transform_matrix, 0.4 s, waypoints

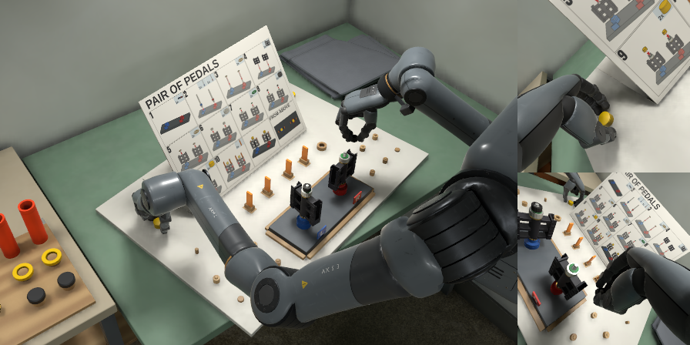R 460 -174 158, 0 0 -100, 90 43 0, 10, tips 17 32 124, 25 58 124, 6 59 125, -13 42 57. L 701 236 28, 0 0 -100, -95 30 1, 33, tips 16 -22 123, 26 -71 124, 6 -71 124, -13 -40 66. Base. Camera -34 740 1045, 46 -54 -71, -75 -66 0
right matrix: -0.434 0.901 0.000 0.460 0.901 0.434 0.003 -0.174 0.003 0.001 -1.000 0.158; gripper: 0.010; thumb: 0.017 0.032 0.124; index: 0.025 0.058 0.124; middle: 0.006 0.059 0.125; ring: -0.013 0.042 0.057
left matrix: -0.300 -0.954 -0.004 0.701 -0.954 0.300 0.004 0.236 -0.003 0.006 -1.000 0.028; gripper: 0.033; thumb: 0.016 -0.022 0.123; index: 0.026 -0.071 0.124; middle: 0.006 -0.071 0.124; ring: -0.013 -0.040 0.066
base: 0.000 0.000 0.000

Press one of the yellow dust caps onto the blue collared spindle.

right matrix: -0.677 0.736 -0.003 0.448 0.736 0.677 0.003 -0.133 0.004 0.000 -1.000 0.193; gripper: 0.000; thumb: 0.018 0.042 0.122; index: 0.025 0.053 0.123; middle: 0.006 0.053 0.122; ring: -0.013 0.043 0.057
left matrix: -0.300 -0.954 -0.006 0.701 -0.954 0.300 0.005 0.237 -0.003 0.007 -1.000 0.027; thumb: 0.017 -0.022 0.123; ring: -0.013 -0.040 0.067
